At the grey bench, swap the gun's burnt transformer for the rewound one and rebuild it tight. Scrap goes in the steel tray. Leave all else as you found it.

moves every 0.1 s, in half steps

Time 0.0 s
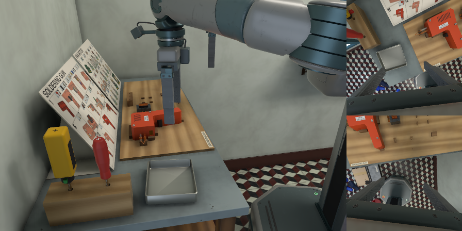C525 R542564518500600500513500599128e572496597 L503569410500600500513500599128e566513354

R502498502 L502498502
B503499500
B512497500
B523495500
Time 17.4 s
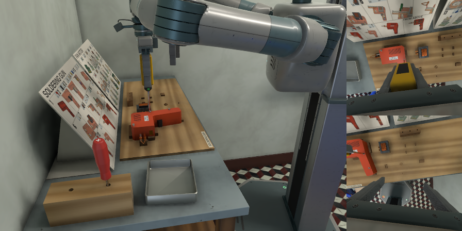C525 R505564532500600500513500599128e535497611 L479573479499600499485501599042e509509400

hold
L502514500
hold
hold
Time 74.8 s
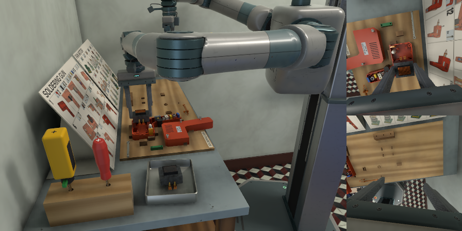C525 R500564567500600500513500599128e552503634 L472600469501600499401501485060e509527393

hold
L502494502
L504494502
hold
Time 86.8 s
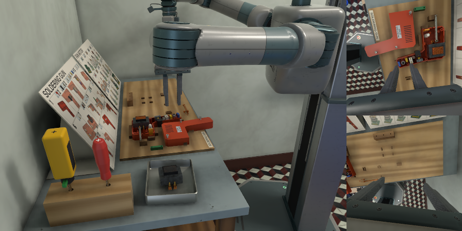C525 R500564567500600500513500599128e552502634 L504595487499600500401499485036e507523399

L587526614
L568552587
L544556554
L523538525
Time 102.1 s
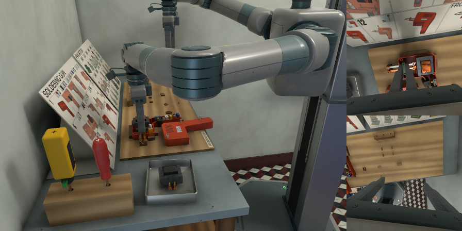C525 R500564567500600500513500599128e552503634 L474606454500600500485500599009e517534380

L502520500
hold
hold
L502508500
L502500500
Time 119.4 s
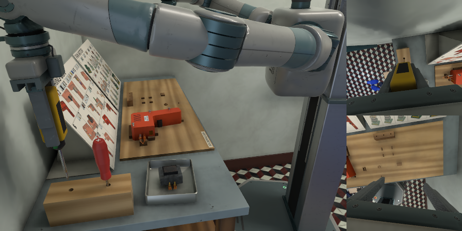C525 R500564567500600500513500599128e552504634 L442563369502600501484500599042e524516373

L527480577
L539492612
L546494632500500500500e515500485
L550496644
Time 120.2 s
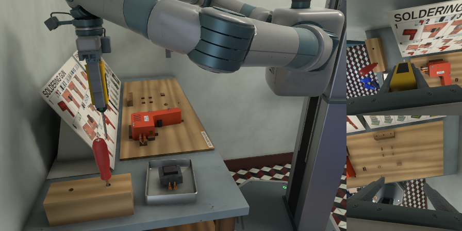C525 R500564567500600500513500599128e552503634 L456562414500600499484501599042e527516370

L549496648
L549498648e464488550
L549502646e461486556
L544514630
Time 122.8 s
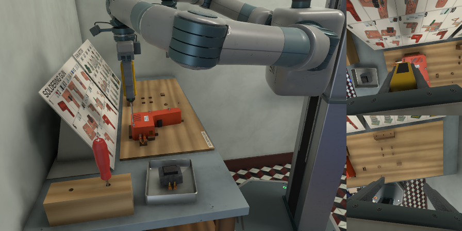C525 R500564567500600500513500599128e552503634 L468571451499600500484500599042e517518382

L502520500
L500518498
L500516498
hold
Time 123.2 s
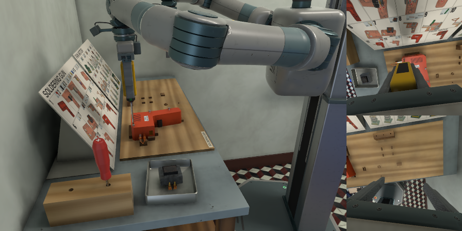C525 R500564567500600500513500599128e552504634 L468572451500600500484500599042e517518383

hold
hold
hold
hold
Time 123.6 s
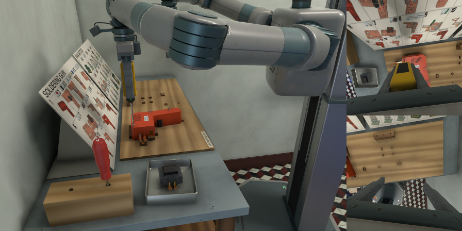C525 R500564567500600500513500599128e552504634 L468572451500600500484500599042e517518383

hold
hold
hold
hold
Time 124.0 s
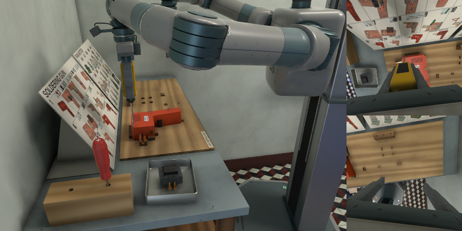C525 R500564567500600500513500599128e552503634 L468572451500600500484500599042e517518383

L502514500
hold
hold
hold
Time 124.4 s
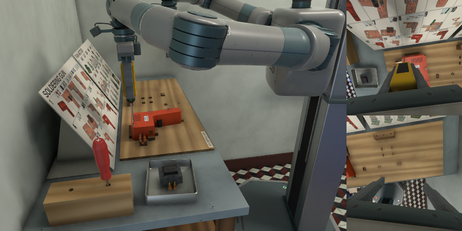C525 R500564567500600500513500599128e552503634 L468572451499600500484500599042e517518383

L502514498
hold
hold
hold
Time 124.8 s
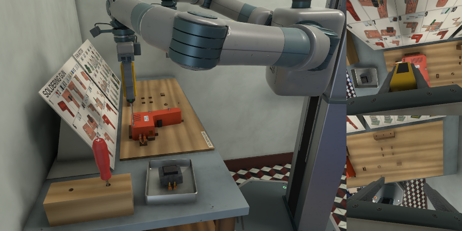C525 R500564567500600500513500599128e552503634 L468572451499600500484500599042e517518382

L502514498
hold
L502514498
hold
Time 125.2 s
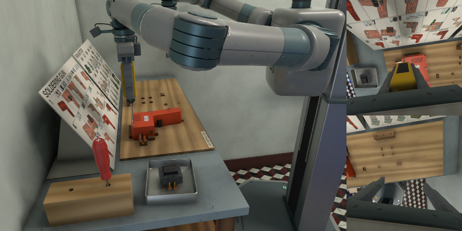C525 R500564567500600500513500599128e552503634 L468572451499600500484500599042e517518382

L502514500
hold
L502514500
L502514498
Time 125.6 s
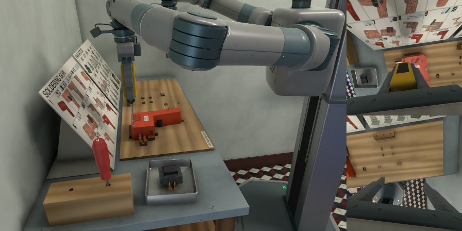C525 R500564567500600500513500599128e552503634 L468573451499600500484500599042e517518382

hold
L502514498
hold
hold
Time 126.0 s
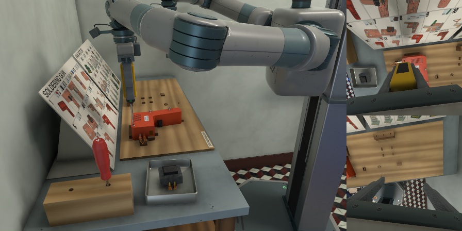C525 R500564567500600500513500599128e552503634 L467573451500600501482499598042e517519382

hold
L504510498498500500500
L502504498498496500500
L502496498
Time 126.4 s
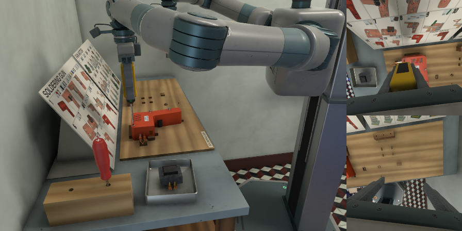C525 R500564567500600500513500599128e552503634 L468573451500600501481499598042e517519382

L502484498498496500500
L504472498
L506462504
L519464531498502500500
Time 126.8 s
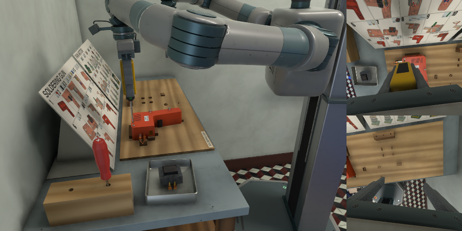C525 R500564567500600500513500599128e552503634 L468569451500600500480500598042e517517383

L531472563500504500500
L544482598500506500500
L553492618500506500500e465484572
L553502616500506500500e467488573
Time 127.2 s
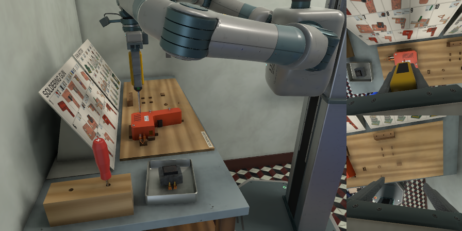C525 R500564567500600500513500599128e552503634 L474566466500600499482501598042e512514392

L546510598e471494567
L531510561
hold
hold
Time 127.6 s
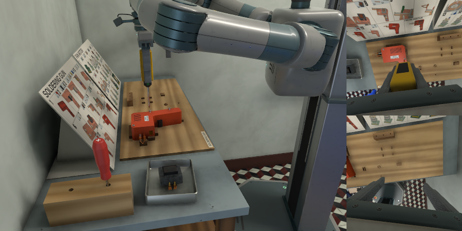C525 R500564567500600500513500599128e552503634 L480568479500600499484501599042e509513400

hold
hold
hold
L502504500
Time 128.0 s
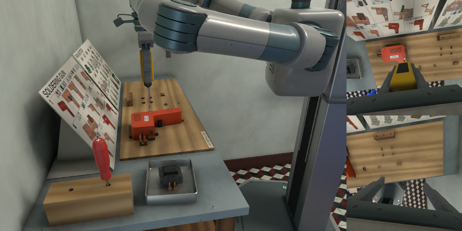C525 R500564567500600500513500599128e552503634 L480568479500600500484500599042e509513400

L502514500502502500500
L502524500
L502528500
L504526500
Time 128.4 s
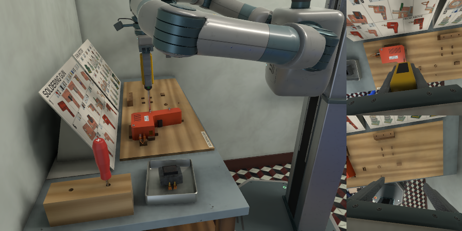C525 R500564567500600500513500599128e552503634 L480571479500600500485500599042e508515399

L502524500
L502520500
L500518500
L500516500
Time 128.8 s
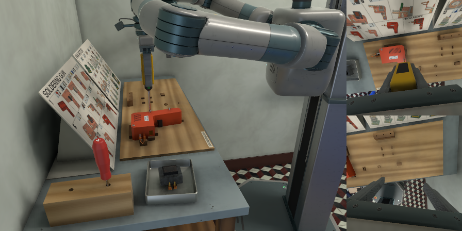C525 R500564567500600500513500599128e552504634 L480572479499600500485500599042e508515400

hold
hold
hold
L502514498
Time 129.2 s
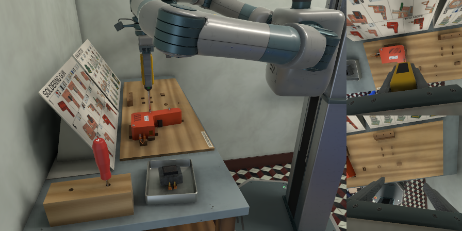C525 R500564567500600500513500599128e552504634 L480572479500600500485500599042e508515400

hold
hold
hold
hold
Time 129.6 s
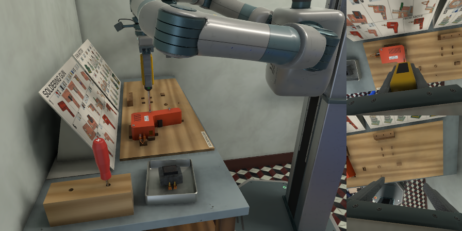C525 R500564567500600500513500599128e552504634 L480572479500600500485500599042e508516399

L502514500
hold
hold
hold
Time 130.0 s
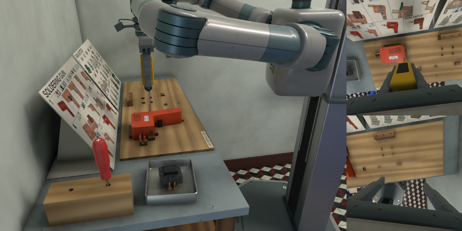C525 R500564567500600500513500599128e552504634 L480572479500600500485500599042e508516399

hold
L502514500
hold
hold
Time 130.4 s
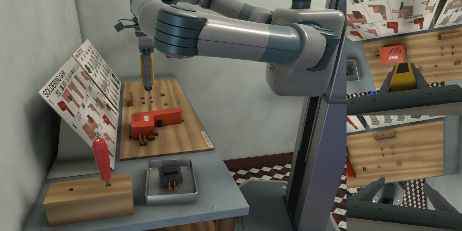C525 R500564567500600500513500599128e552504634 L480572479500600500485500599042e508516400

hold
L502514498
hold
hold
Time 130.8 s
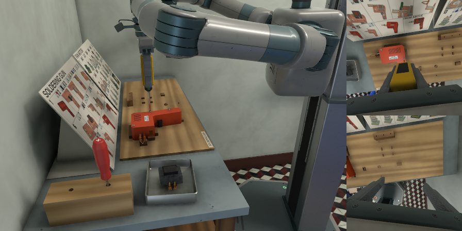C525 R500564567500600500513500599128e552504634 L480573479499600500485500599042e508516399

L502514500
hold
L502514500
hold
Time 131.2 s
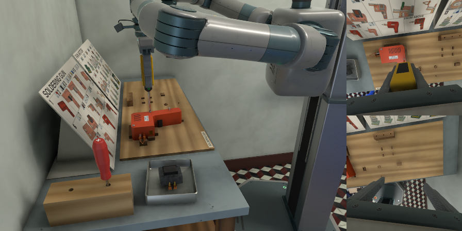C525 R500564567500600500513500599128e552504634 L480573479500600501483499598042e508516399

hold
hold
hold
hold
L502510500500498500500
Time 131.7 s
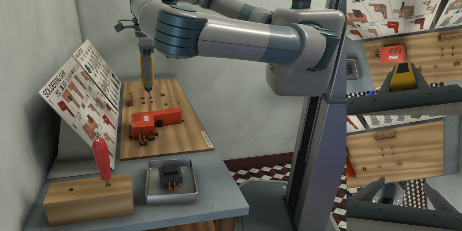C525 R500564567500600500513500599128e552504634 L480573479500600500483500599042e508516399

L502504500500494498500
L502496500
L502486500
L504472500500498500500
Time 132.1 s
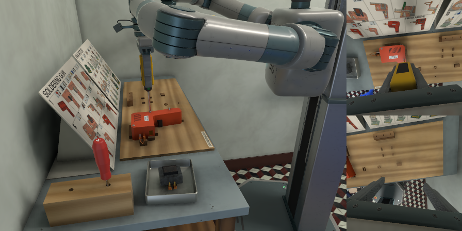C525 R500564567500600500513500599128e552504634 L479572479501600500480500598042e508516400

L510462500
L542464508500502502500
L575474515500506500500
L597490522500508500500
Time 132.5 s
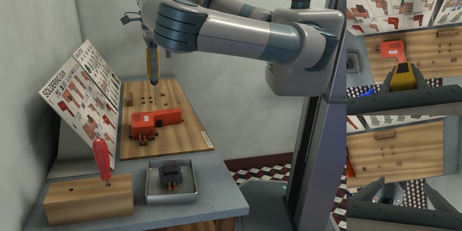C525 R500564567500600500513500599128e552503634 L487567481500600500482500598042e509513399

L599504522e500492504
L569508515500504498500
L536504506
hold
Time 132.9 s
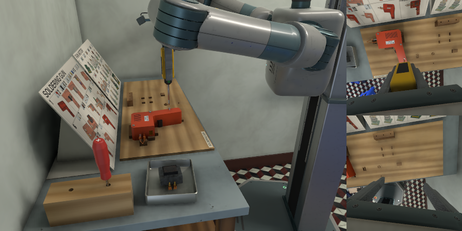C525 R500564567500600500513500599128e552503634 L498568484500600500484500599042e509511400

hold
hold
L504498500
L504506502
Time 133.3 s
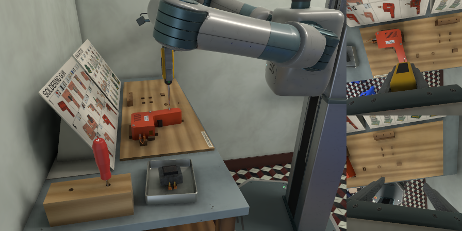C525 R500564567500600500513500599128e552503634 L498568484501600500484500599042e509511400

L502516502500500502500
L502526500
L502530500
L502526498
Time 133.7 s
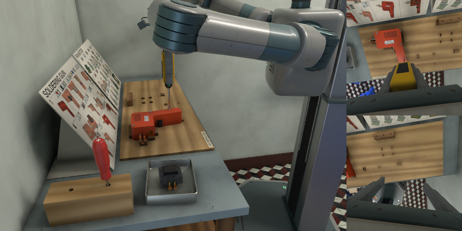C525 R500564567500600500513500599128e552503634 L498572484500600500484500599042e509513400

L502524500
L500520500
L500518500
L500514498
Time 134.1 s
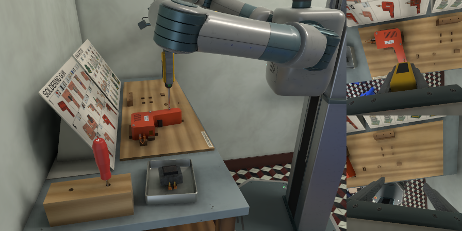C525 R500564567500600500513500599128e552504634 L498572484500600500484500599042e508514400

hold
L502514498
hold
hold
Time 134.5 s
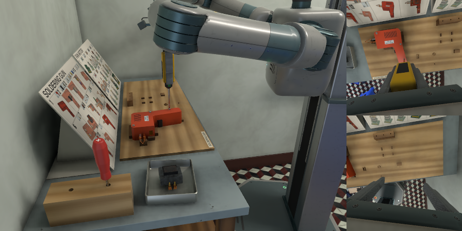C525 R500564567500600500513500599128e552504634 L498572484499600500484500599042e508514400

hold
hold
hold
hold
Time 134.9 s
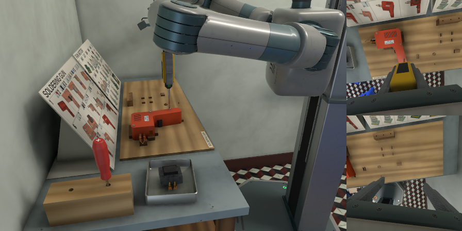C525 R500564567500600500513500599128e552504634 L498572484500600500484500599042e508514400

hold
hold
L502512498
hold
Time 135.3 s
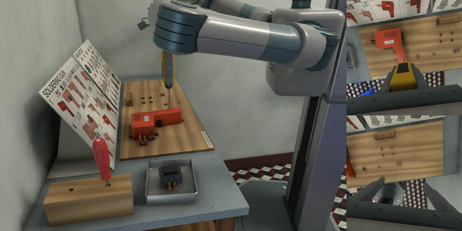C525 R500564567500600500513500599128e552503634 L498572484500600500484500599042e508514400

L502512500
hold
L502514500
hold
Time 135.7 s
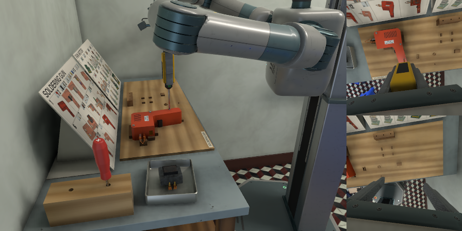C525 R500564567500600500513500599128e552503634 L498573484499600500484500599042e508514400

L502512498
hold
hold
L502512500
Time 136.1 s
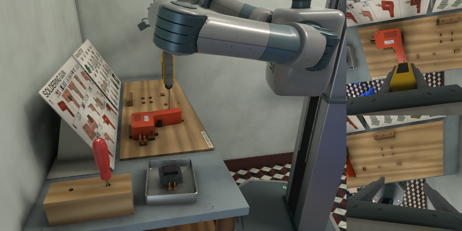C525 R500564567500600500513500599128e552504634 L498573484500600500484500599042e508514400

L502512500
L502514500
hold
hold
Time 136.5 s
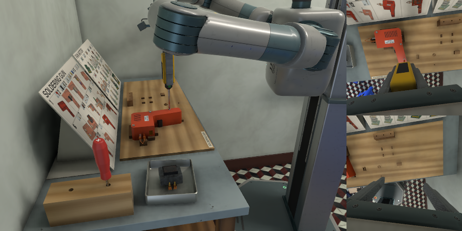C525 R500564567500600500513500599128e552503634 L498573484500600500482500598042e508514400

hold
hold
L502512500
hold
L502514500
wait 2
L502508498500498500500
L502504498500494500500
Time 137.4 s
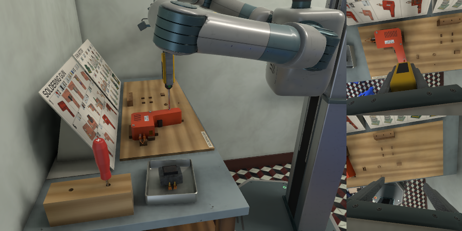C525 R500564567500600500513500599128e552504634 L498573484500600500482500598042e508514400

L502494498
L502484498
L502472498
L500462494
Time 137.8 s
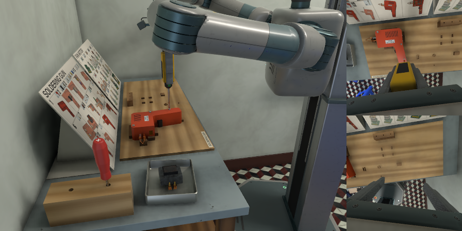C525 R500564567500600500513500599128e552503634 L498571484500600500480500598042e509513400

L487466467
L469474435
L452482400
L441482379e542514414
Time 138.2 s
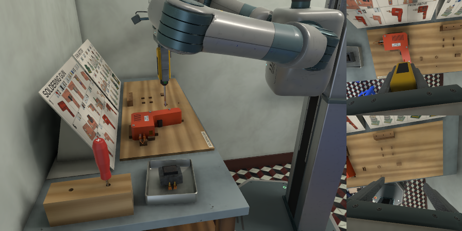C525 R500564567500600500513500599128e552503634 L494566474500600500480500598042e512513392

L438482369500502500500e546512416
L436480367e545512424
L436480369e545512430
L436480369e541512442
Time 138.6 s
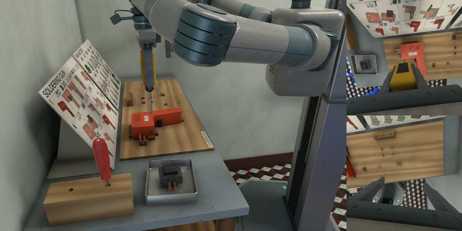C525 R500564567500600500513500599128e552503634 L482563451500600501481499598042e521515377

L436480369e536510452
L434480369498502502500e532508459
L434480369e528504467
L436480369498502502500e527490473
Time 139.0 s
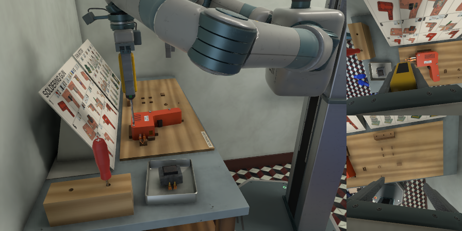C525 R500564567500600500513500599128e552503634 L470561427501600501482499598042e528517369

L436480369e521482483
L434478371498502502500e512484493
L434478369e502488502
L434480369498502502500
